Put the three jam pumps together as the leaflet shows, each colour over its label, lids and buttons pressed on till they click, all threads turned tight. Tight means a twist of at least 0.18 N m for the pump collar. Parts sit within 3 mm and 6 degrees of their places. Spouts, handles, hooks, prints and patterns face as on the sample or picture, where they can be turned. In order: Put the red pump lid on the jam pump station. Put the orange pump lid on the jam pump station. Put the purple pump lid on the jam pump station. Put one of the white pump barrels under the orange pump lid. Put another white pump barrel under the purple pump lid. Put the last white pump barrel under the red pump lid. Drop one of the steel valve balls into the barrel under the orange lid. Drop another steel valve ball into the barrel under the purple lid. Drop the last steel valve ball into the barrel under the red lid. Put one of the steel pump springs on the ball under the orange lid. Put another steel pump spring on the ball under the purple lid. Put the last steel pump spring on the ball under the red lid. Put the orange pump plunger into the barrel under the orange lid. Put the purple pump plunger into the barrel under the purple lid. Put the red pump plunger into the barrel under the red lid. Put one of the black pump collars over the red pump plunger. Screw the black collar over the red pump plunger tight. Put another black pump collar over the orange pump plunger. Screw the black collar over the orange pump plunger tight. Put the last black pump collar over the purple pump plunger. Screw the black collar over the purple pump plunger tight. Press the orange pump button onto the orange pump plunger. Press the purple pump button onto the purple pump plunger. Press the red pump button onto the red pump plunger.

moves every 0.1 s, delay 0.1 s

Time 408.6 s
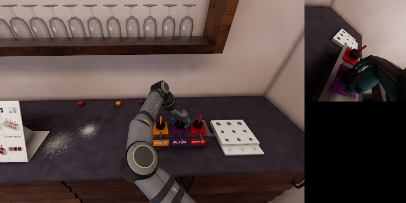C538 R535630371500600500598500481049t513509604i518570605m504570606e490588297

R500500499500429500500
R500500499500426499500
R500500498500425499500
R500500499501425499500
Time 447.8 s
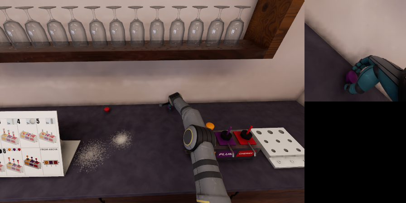C538 R533658436502599516509484598039t512513604i518565605m504566605e541601326

Rt500504500i500495500m500495500
Rt500504500i500495500m500495500
Rt500503500i500495500m500495500
Rt500504500i500495500m500495500
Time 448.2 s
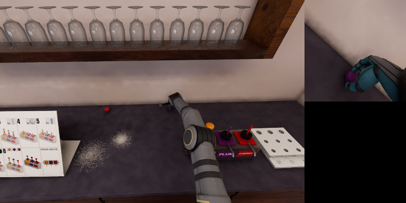C538 R533658436502599516509484598031t512517604i518560605m504560605e541601326

Rt500499500i500499500m499500500
Rt501505499i499497499m500500499
Rt501511498i499495498m500498499
Rt501514497i499492498m501496499
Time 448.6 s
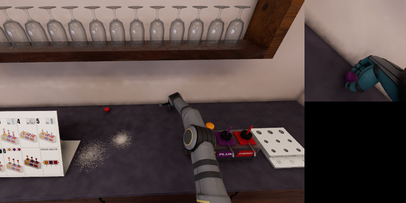C538 R533658436502599516509484598029t513517604i518559605m503560605e541601326

hold
Rt501513498i500491499m500495499
Ri500491498
hold
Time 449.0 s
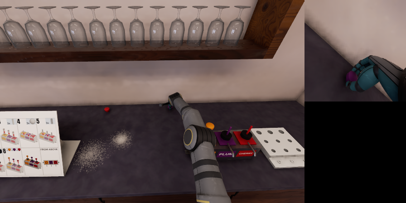C538 R533658436502599516509484598027t513518604i518558605m503559605e541601326

hold
R501491500
R502481497
R510470486
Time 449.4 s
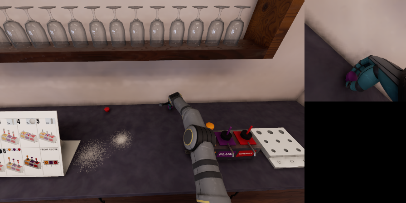C538 R533657436502599516509484598027t512518605i518558605m503558605e541600326

R519466472
R528465458
R533466449
R536467445
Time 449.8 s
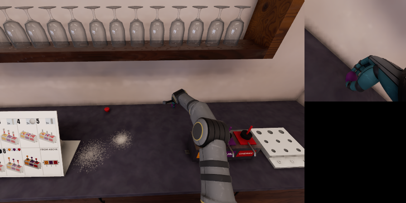C538 R539646426502599516509484598027t512518605i518557605m503558605e547581318

R536468444
R536469444
R536469445
R536469445
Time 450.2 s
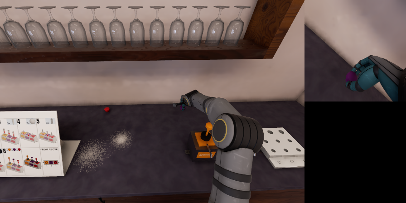C538 R550636409502599516509483598027t512518605i518557605m503558605e552565302

R536468445
R536468445
R536468446499500500500
R534469448e504483446
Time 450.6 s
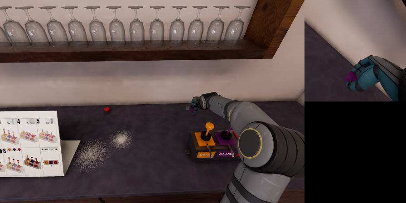C538 R561626391501599516509483598027t512518605i518557605m503558605e556556285

R533470450e497485450
R530473454
R527475459
R524478463
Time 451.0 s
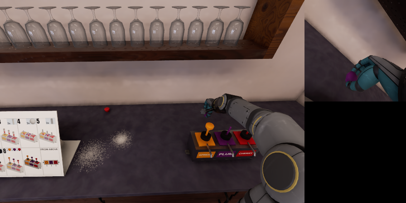C538 R571618376502599516509484598027t512518605i518557605m503558605e554552270

R525477462e501499462
R529474457e511503454
R531472454e515507450
R530471456
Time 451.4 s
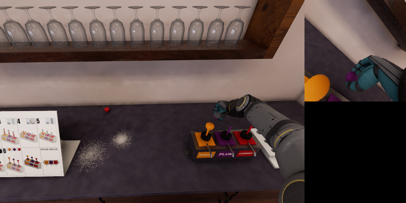C538 R579611363501599516509484598027t512518605i518557605m503558605e555552258

R524476464
R518483474
R512490484
R507495492
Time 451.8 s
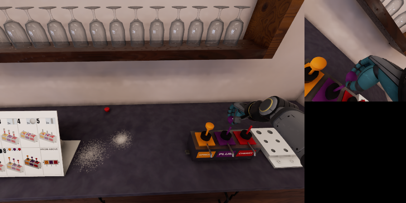C538 R585604354501599516509484598027t512518605i518557605m503558605e558554248

hold
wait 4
R500500502
hold
hold
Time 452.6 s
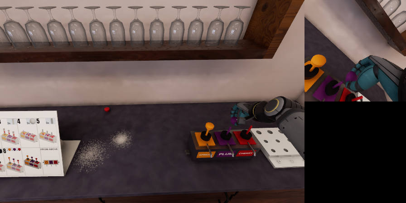C538 R586604353501599516509484598027t512518605i518557605m503558605e558554247

Rt501514497i500493499
R500500501
hold
hold
